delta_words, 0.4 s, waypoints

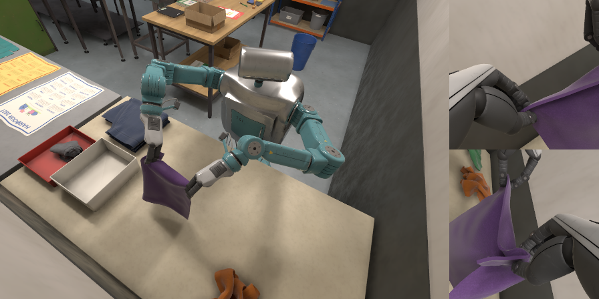R -199 569 400, -30 92 -25, 31 -16 -94, 3, tips 16 41 123, 21 57 124, 4 60 125. L -57 587 294, -52 84 -15, 55 46 70, 0, tips 16 -41 123, 20 -56 125, 5 -55 124. Base. Camera 1684, 6 79 61, 100 -7 0

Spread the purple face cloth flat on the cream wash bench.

R left 14 down 12 near 15 ccw 11 tipleft 4 close 3t501513495i499492497m501494497 L left 6 up 8 near 10 tipnear 5 cw 1 tipright 2t501484494i500512495m500504498 B500500500
